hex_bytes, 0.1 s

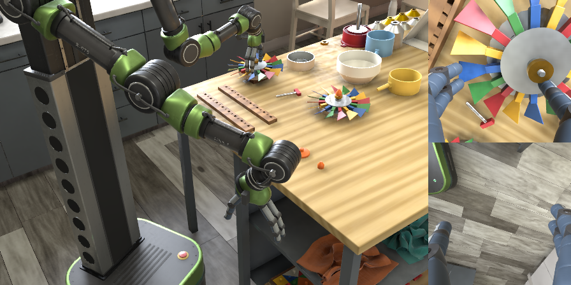R 48 880 911, 0 100 0, 85 0 -53, 126, tips 0 -75 146, 12 74 147, -12 74 147. L 121 916 1911, -3 100 -5, 43 6 90, 100, tips 0 61 145, 12 -56 146, -12 -55 147. Base. Camera 1810, -3 56 82, 100 6 0

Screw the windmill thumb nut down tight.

8047FC7FD8008008000008008008008008008008008008008018048028008008003CB800800800800800800800800800800800800
